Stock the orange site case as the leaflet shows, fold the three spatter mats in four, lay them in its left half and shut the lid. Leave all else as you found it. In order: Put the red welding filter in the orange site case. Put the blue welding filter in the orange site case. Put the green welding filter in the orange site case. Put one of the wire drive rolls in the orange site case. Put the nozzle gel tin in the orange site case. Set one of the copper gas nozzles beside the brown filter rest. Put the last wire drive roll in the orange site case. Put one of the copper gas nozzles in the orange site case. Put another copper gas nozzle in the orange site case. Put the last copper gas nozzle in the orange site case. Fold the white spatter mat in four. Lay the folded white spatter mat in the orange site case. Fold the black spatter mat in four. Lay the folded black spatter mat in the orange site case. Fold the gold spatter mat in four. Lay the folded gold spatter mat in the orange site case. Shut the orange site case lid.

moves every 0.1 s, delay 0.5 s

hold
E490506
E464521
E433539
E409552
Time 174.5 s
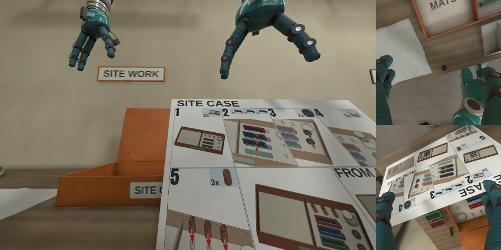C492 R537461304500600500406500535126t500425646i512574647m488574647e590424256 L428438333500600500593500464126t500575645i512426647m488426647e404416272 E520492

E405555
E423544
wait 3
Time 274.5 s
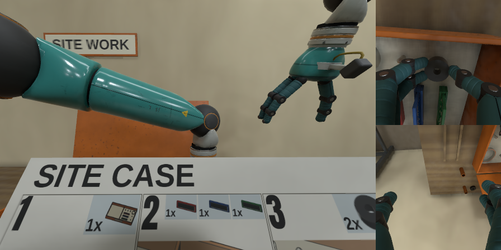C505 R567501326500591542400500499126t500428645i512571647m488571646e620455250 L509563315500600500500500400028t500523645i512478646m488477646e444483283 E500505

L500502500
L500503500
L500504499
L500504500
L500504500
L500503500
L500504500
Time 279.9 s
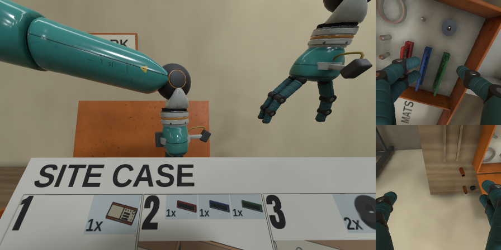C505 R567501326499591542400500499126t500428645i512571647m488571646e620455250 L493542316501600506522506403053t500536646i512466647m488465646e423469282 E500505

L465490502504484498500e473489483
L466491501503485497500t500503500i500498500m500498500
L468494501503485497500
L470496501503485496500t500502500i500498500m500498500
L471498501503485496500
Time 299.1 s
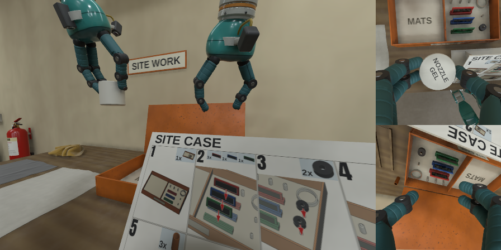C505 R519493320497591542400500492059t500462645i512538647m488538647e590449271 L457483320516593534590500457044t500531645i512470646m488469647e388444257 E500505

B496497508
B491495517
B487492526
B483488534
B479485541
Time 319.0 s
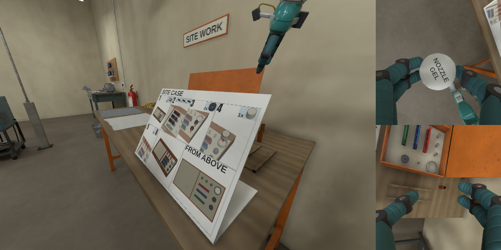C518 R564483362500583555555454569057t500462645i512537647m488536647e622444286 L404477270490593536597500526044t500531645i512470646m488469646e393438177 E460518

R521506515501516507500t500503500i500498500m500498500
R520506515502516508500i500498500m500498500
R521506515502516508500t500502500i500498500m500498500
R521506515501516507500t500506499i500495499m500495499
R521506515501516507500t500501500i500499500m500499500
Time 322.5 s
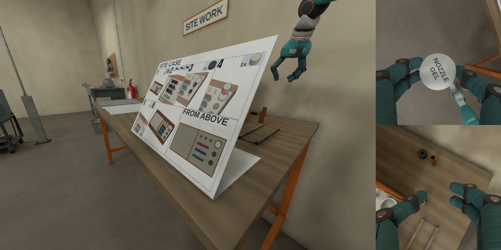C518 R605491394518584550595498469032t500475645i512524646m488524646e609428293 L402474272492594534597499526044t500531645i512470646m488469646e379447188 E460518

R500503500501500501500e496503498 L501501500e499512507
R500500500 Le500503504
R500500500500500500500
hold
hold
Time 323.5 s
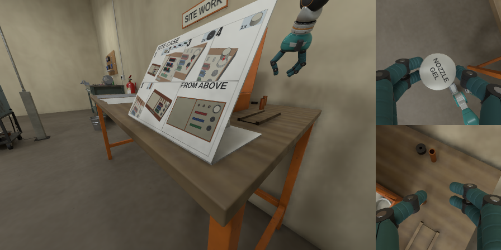C518 R604486395517584552595500469032t500475645i512524646m488524646e603421293 L401468273490593536597500526044t500531645i512470646m488469646e375451196 E460518

hold
R502504504
R503507510
R505511516 L500500500
R507513520
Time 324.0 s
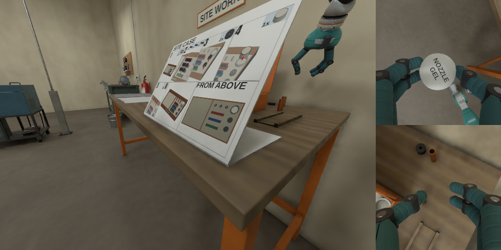C518 R620486384522584550592500460032t500475645i512524646m488524646e609421282 L407468282494593536599500516044t500531645i512470646m488469646e373451208 E466518

R508515522
R507515523
R507515522
R507515522
R507515522
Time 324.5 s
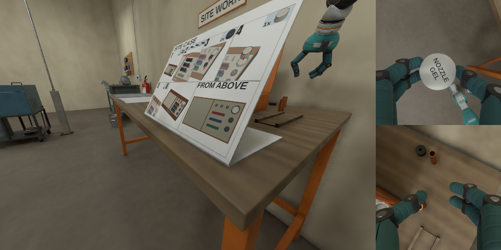C518 R622489388522584550592500460032t500475645i512524646m488524646e609424286 L407468283494593536599500516044t500531645i512470646m488469646e373451208 E466518

R507514523
R507514523
R507514522
R506513519
R505511516501500499500
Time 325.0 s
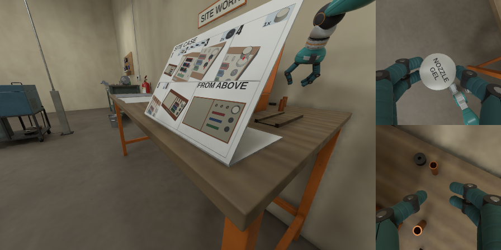C518 R625496399522584550592500460032t500475645i512524646m488524646e609434298 L407468283494593536599500516044t500531645i512470646m488469646e373451208 E466518

R504508513
R503505509
R502503504
hold
hold
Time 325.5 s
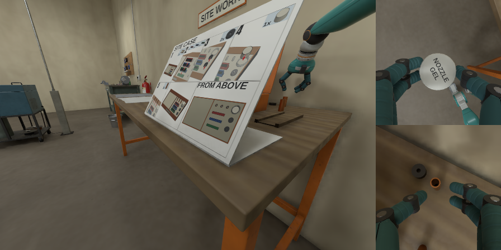C518 R630504412521584549591500460032t500475645i512524646m488524646e605446310 L407468283494593536599500516044t500531645i512470646m488469646e373451208 E466518

hold
R500503502
R500506504
R499509505
R500512506
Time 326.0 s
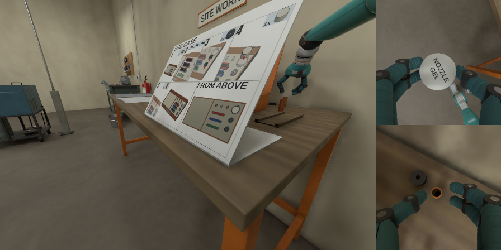C518 R631507416522584550591500460032t500475645i512524646m488524646e602451314 L407468283494593536599500516044t500531645i512470646m488469646e373451208 E466518

R500514505
R500514503
R500512501
R500511500
R500508500
R500506500
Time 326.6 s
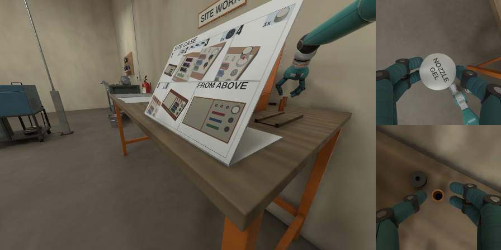C518 R631510417522584550591500460032t500475645i512524646m488524646e601455316 L407468283494593536599500516044t500531645i512470646m488469646e373451208 E466518

hold
hold
R500500500
hold
hold
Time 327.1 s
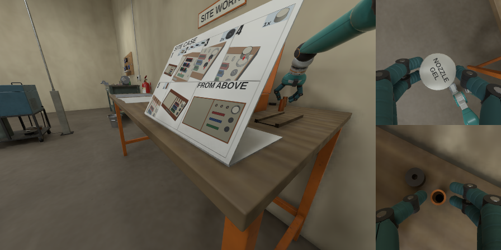C518 R631517418522584550591500460032t500475645i512524646m488524646e600458318 L407468283494593536599500516044t500531645i512470646m488469646e373451208 E466518

R499500499t500503500i500498500m500498500
Rt500502500
R499500499t500503500
R499500498t500499500i500501500m500501500
Rt500500501i500500501m500500501
Rt500499500
Ri500499500m500499500
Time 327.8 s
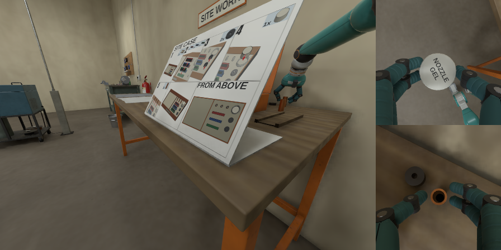C518 R631518418522584550592500460032t500475645i512524646m488524646e600458318 L407468283494593536599500516044t500531645i512470646m488469646e373451208 E466518

hold
Rt500504500i500495499m500495499
Ri500495500m500495500
Rt500504500i500495500m500495500
Rt500504500i500495500m500496500
Rt500504500i500495500m500495500
Rt500504500i500495500m500495500
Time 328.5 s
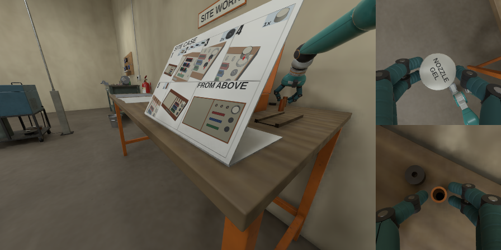C518 R631518418522584550591500460029t500476645i512522647m488522647e601457317 L407468283494593536599500516044t500531645i512470646m488469646e373451208 E466518

Rt500504500i500495500m500499500
Rt500501500i500499500m500499500
Rt500504498i500497498m500496498
Rt500507497i500495498m500494498
hold
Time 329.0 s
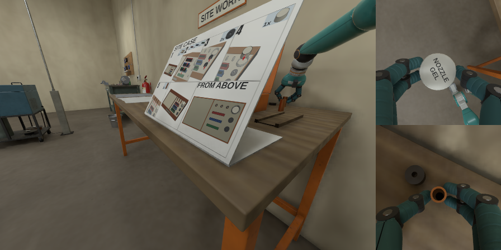C518 R631518418522584550591500460016t500482645i512515647m488516647e601457317 L407468283494593536599500516044t500531645i512470646m488469646e373451208 E466518

hold
hold
hold
R500498500
R500495499
R500491499
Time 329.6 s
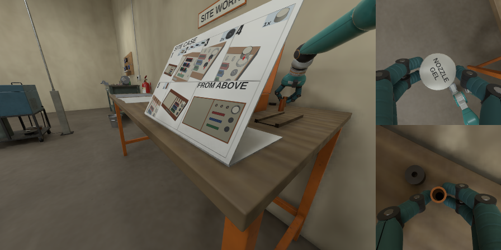C518 R631518418522584550591500460013t500484645i512513647m488515647e601457317 L407468283494593536599500516044t500531645i512470646m488469646e373451208 E466518

R500489498
R499490498
R499491499
R500493499
R500495499
hold
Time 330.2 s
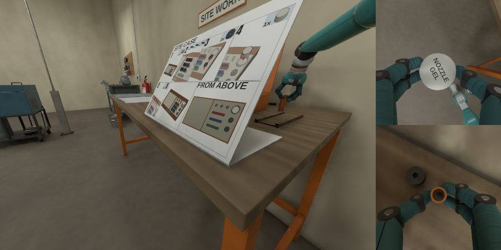C518 R631515417522584550591500460013t500484645i512513647m488515647e601456316 L407468283494593536599500516044t500531645i512470646m488469646e373451208 E466518

hold
hold
R501498495500498500500
R502497488500495500500
R504494479500492500500
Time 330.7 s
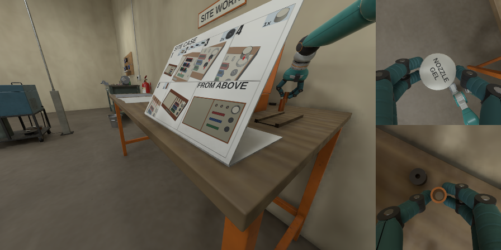C518 R630511417522584550591500460013t500484645i512513647m488515647e602454315 L407468283494593536599500516044t500531645i512470646m488469646e373451208 E466518

R504492474500490500500
R504491472500489500500
R503492472500489500500
R502494472500490501500
R500496471500490501500e509484475
R498498471500489500500
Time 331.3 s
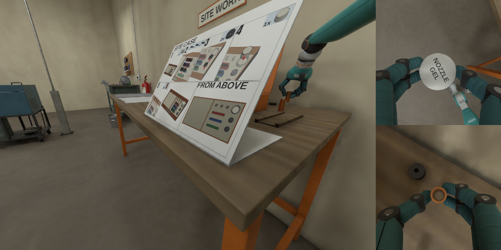C518 R631510412519584551594500466013t500484645i512513647m488515647e605447310 L407468283494593536599500516044t500531645i512470646m488469646e373451208 E466518

R496499470499489500500
R495500470499489500500
R494501469500489500500
R494501469500490501500
R494501469500490501500
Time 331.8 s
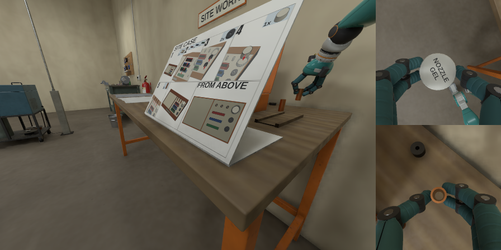C518 R632506397508583554599500485013t500484645i512513647m488515647e609433297 L407468283494593536599500516044t500531645i512470646m488469646e373451208 E466518

R494502470499489500500
R494503471499490500500
R492507474500491500500
R491510477500493500500
R491513483500496500500
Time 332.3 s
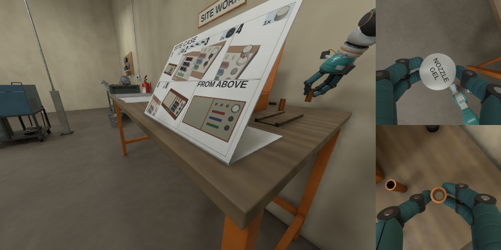C518 R628506380497584555600500505013t500484645i512513647m488515647e614428282 L407468283494593536599500516044t500531645i512470646m488469646e373451208 E466518

R492514488499498500500
R493513493
R495510496
R497505499
hold
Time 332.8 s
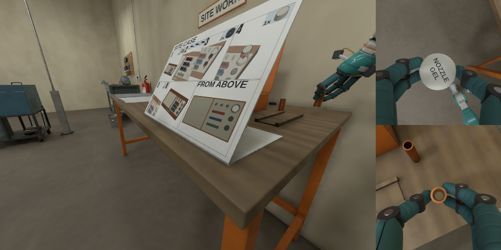C518 R625509366489584554598500522013t500484645i512513647m488515647e618428269 L407468283494593536599500516044t500531645i512470646m488469646e373451208 E466518

hold
hold
R500501500
R500502500
R500503500
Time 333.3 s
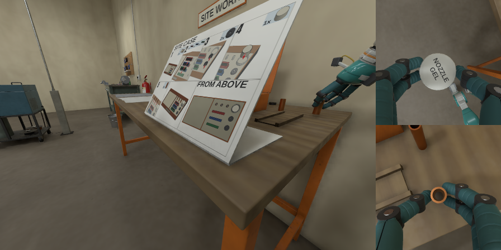C518 R621515361487584553597500524013t500484645i512513647m488515647e618428268 L407468283494593536599500516044t500531645i512470646m488469646e373451208 E466518

R500503500
R500502500
R500502500
R500503500
R500503500
R500503499
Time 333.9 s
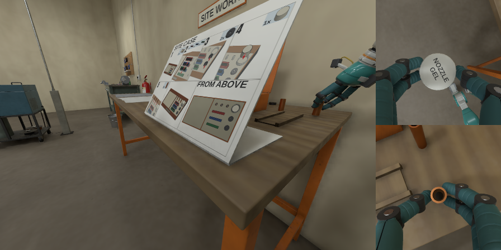C518 R621516361487584552597500524013t500484645i512513647m488515647e618428268 L407468283494593536599500516044t500531645i512470646m488469646e373451208 E466518

R500500500
hold
hold
hold
hold
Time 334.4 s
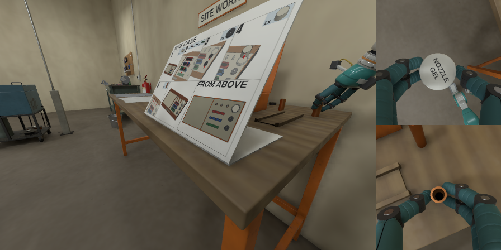C518 R621518362487584553597500524013t500484645i512513647m488514647e618429269 L407468283494593536599500516044t500531645i512470646m488469646e373451208 E466518

hold
R500500499t500505499m500496499
Rt500502499i500498499m500498499
Rt500499500i500501500m500501500
Rt500498500i500502500m500502500
Rt500497500i500504500m500503500
Rt500496500i500504500m500504500
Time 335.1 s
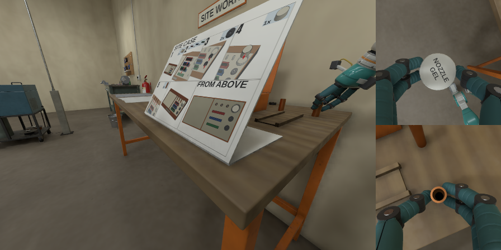C518 R621517362487584552597500524013t500484645i512513647m488514647e618429269 L407468283494593536599500516044t500531645i512470646m488469646e373451208 E466518

Rt500492500i500510500m500509500
Ri500509500m500508500
hold
hold
hold
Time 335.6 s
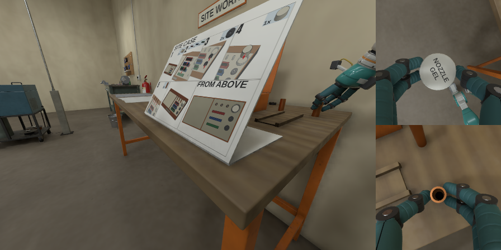C518 R621517361487584552597500524017t500481645i512516647m488516647e618429269 L407468283494593536599500516044t500531645i512470646m488469646e373451208 E466518

hold
R501492500
R501484500e495490497
R502477501501500500500e485476504
R503475506501501500500t500499500i500501500m500501500e480473511
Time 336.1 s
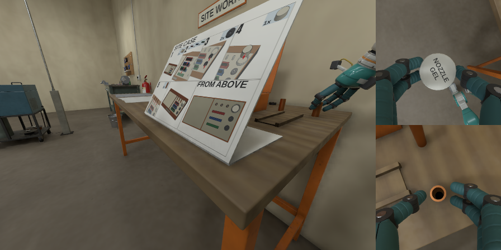C518 R621517361487584552597500524035t500473646i512526647m488525647e618429269 L407468283494593536599500516044t500531645i512470646m488469646e373451208 E466518

R503479515502503499500e487486510
R503486523504503499500t500498500i500502500m500502500e498501509
R504492530505504499500i500501500e503508513
R505496535505506498500t500498500i500502500m500502500e503511519
R504498537505506498500i500501500e502513521
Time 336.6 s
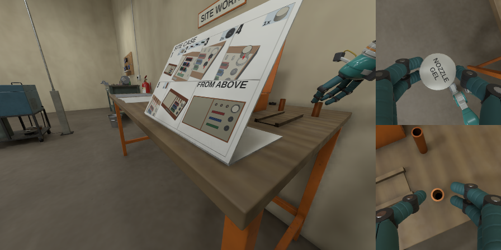C518 R621510362487584553597500524035t500473646i512526647m488525647e615424269 L407468283494593536599500516044t500531645i512470646m488469646e373451208 E466518

R504499536505506498500i500502500m500502500e501514522
R505498536505506498500t500499500e500513522
R505499536505506498500t500499500e497512524
R503501535505505497500t500499500i500501500m500501500
R502505535504504497500t500499500i500501500m500501500
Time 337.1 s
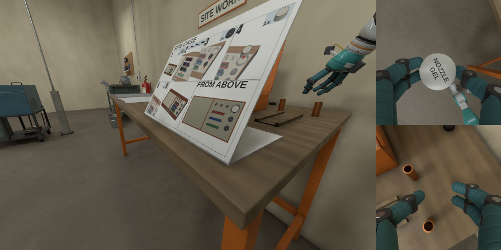C518 R624504377494580560599496516040t500471646i512528647m488528647e613423276 L407468283494593536599500516044t500531645i512470646m488469646e373451208 E466518

R500509535503503497500t500499500
R499512534503502497500t500499500i500501500m500501500
R498514533502502497500t500499500
R497514533502501497500t500499500i500501500m500501500
R497515533502501497500t500499500
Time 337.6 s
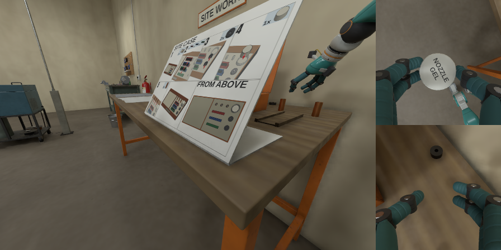C518 R626504397503575566599491506042t500470646i512529647m488529647e612430289 L407468283494593536599500516044t500531645i512470646m488469646e373451208 E466518

R498514533502501497500t500499500i500501500m500501500
R498512530502501498500
R498510525502501498500
R498507519502501498500
R498505514
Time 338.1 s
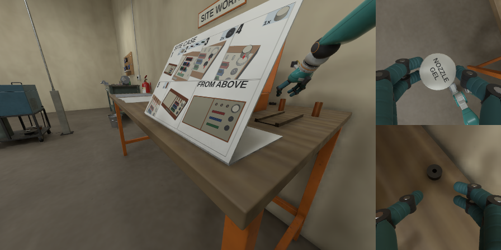C518 R625511415509572569599486502045t500468646i512530647m488530647e607441305 L407468283494593536599500516044t500531645i512470646m488469646e373451208 E466518

R499503507
hold
hold
hold
R501503502
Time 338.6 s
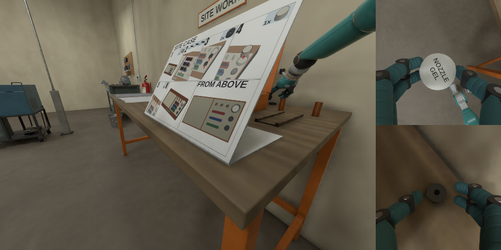C518 R624516429513570571598482500046t500468646i512531647m488531647e601457316 L407468283494593536599500516044t500531645i512470646m488469646e373451208 E466518

R501505504
R501506504
R501506504
R501506504
R501505504
R501504503
